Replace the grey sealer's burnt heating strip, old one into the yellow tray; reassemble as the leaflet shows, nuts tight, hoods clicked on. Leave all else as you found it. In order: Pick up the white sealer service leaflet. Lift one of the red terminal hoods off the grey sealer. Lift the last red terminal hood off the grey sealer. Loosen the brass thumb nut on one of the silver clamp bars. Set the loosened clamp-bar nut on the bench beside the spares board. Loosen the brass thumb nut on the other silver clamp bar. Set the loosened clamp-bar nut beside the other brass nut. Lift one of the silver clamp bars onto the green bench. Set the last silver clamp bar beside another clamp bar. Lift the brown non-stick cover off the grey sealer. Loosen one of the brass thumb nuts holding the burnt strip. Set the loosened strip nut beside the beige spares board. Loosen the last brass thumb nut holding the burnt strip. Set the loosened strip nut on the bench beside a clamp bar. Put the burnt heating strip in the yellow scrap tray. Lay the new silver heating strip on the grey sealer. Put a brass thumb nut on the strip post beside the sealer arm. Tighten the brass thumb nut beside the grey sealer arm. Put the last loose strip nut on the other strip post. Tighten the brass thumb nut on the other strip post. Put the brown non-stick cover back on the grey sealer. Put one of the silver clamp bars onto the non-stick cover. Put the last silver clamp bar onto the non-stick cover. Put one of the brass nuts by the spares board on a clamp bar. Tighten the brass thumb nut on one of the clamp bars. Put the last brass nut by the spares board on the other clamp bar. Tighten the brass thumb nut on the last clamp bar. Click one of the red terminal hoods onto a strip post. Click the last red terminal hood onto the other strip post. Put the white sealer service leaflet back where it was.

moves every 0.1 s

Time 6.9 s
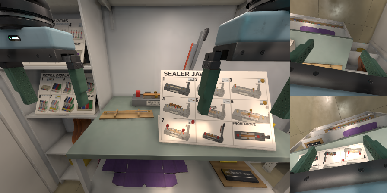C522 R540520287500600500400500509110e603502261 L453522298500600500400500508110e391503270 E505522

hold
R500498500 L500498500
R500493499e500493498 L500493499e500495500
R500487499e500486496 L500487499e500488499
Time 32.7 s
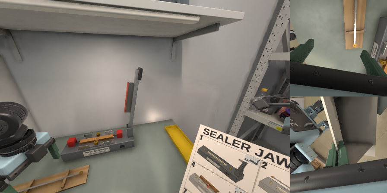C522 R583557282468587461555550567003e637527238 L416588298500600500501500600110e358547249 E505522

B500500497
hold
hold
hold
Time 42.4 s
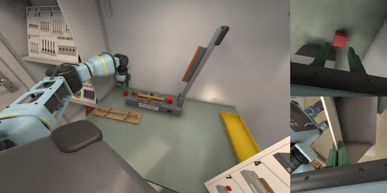C539 R599551233453587484582550528003e623520167 L464603402501600500530500595043e420547339 E537539

L531467484499500498500e506486502
L540473480499500498500e511487503
L544478478499500498505
L546484477499500498500
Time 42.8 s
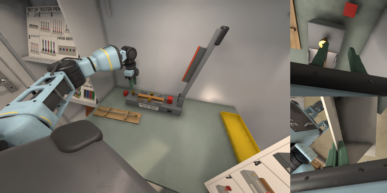C539 R599551233453587484582550528003e622520167 L481592394504600499530500596048e424542340 E537539

L547489477499500498500
L549492476499500497500
L549494476498500497500e525496503
L548496476
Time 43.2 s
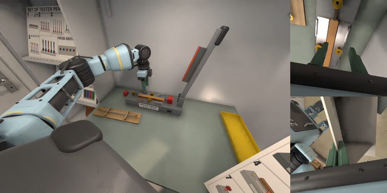C539 R599551233453587484582550528003e623520167 L503589384508600498529500596048e434541341 E537539

L548497476499500498500
L549499475499501497500
L548500477
L545500478499500498500e531498498
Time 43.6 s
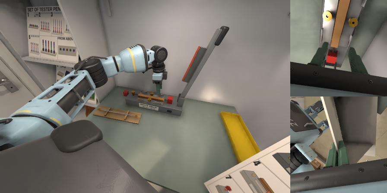C539 R599551233453587484582550528003e623520167 L524589373510599497530500595048e447541342 E537539

L541501479499500497500e529497498
L532500484
L521500489500500498500
L511501495
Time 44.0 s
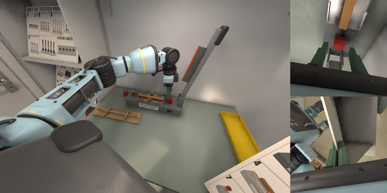C539 R599551233453587484582550528003e622520167 L536589367513599496530500595048e457541340 E537539

hold
hold
hold
L503508500
L505517501
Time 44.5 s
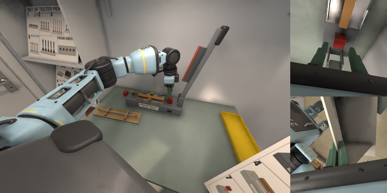C539 R599551233453587484582550528003e623520167 L537590367514599496530500595048e458541340 E537539

L504521501
L502519501
L500517500
L500514500
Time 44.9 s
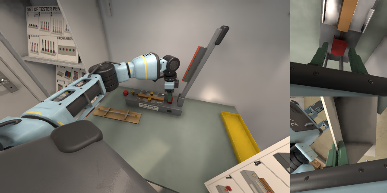C539 R599551233453587484582550528003e622520167 L538598367514599496530500595048e459546340 E537539

L500508500
hold
hold
L500500500500500500460
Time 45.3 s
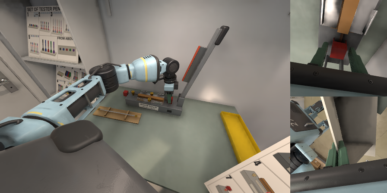C539 R599551233453587484582550528003e622520167 L538600367514599496530500595048e459547340 E537539

L500500500500500500460
L500500500500500500460
L500500500500500500469
hold
hold
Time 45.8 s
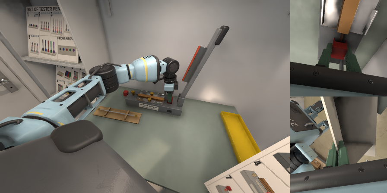C539 R599551233453587484582550528003e622520167 L538600367514599496530500595030e459547340 E537539

L500493500
L500487500
L499481500
L499484499
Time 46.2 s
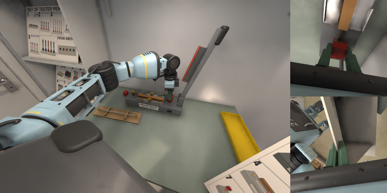C539 R599551233453587484582550528003e622520167 L538595367514599496530500595030e459545340 E537539

L499486499e499490500
L497488495
L492492484
L488497473
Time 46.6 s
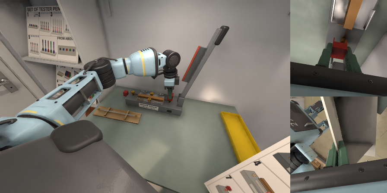C539 R599551233453587484582550528003e622520167 L536591363514599496530499595030e456542341 E537539

L489503461
L493510453
L503518453e497506500
L514524458e511508499
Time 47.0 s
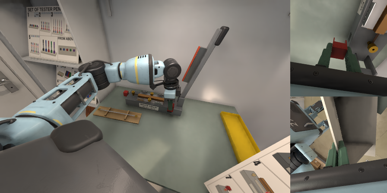C539 R599551233453587484582550528003e623521167 L535596344514599496530499595030e450544342 E537539

L527528466e525511497
L534530476e535514494
L538526488
L535525497
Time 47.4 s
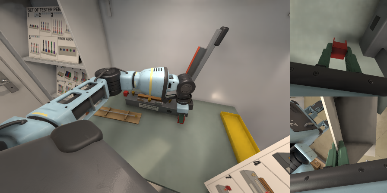C539 R599552233453587484582550528003e623520167 L550609335513599496530500595030e463550339 E537539

L525522502
L515518503
L506513503
L501510501500499500500
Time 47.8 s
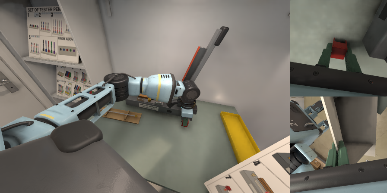C539 R599551233453587484582550528003e623520167 L555616336514599496530500595030e471554336 E537539

L500506500
hold
hold
L500502500
L500500500500500500513
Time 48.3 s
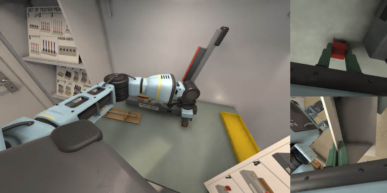C539 R599552233453587484582550528003e623521167 L555616336514599496529500596030e471555336 E537539

hold
hold
L500499500
L500498500
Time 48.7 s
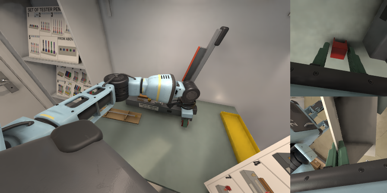C539 R599551233453587484582550528003e623521167 L555616336514599496529500596043e471555336 E537539

L500491500
L499483500500501500500
L493479500500507501500
L484479500500515501500e488487506
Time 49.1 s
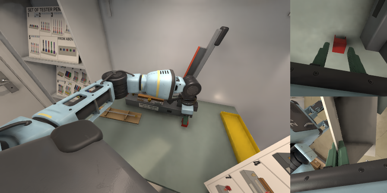C539 R599551233453587484582550528003e622520167 L553609336513599495536500593043e470552337 E537539

L471479506501527502500e478486508
L460480511502539502500e470488509
L456481516502545502500e467489508
L454485521503547503490e467492506
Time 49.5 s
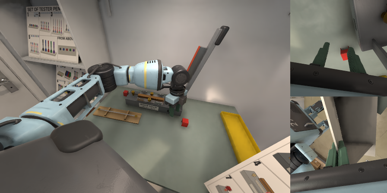C539 R599551233453587484582550528003e623520167 L536600341506600492582500558042e458546340 E537539

L455486526504547502500e467492504
L457488529504547501500e469493503
L459490531504547501500e471495502
L461491534504548501500e471495500
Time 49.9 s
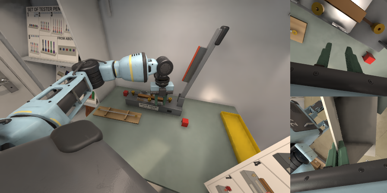C539 R599551233453587484582550528003e623520167 L518595354500600495600500491033e444543342 E537539

L465492534504547500500e474496499
L471493533504544499500e479497499
L479496527503534499500e485499499
L487497520502523499500
